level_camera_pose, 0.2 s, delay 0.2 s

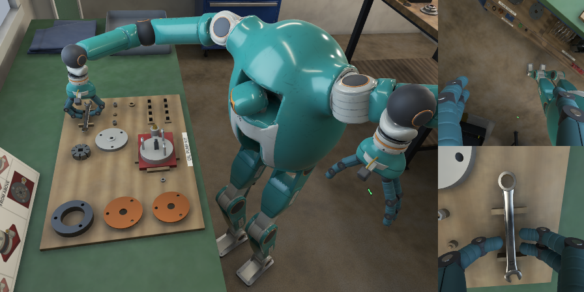R -409 796 938, -3 100 0, -98 -3 -20, 22, tips 0 -20 130, 12 19 131, -12 19 131. L 341 557 451, -1 100 -1, -66 0 75, 126, tips 0 75 145, 12 -74 147, -12 -74 147. Base. Camera 822, 5 69 72, 100 -7 0
R398699484497600500402497480022t500500500i500500500m500500500 L585639363499600499434500575126t500500500i500500500m500500500 B500500500

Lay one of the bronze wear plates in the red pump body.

R398693484497600500402497480022m500501500
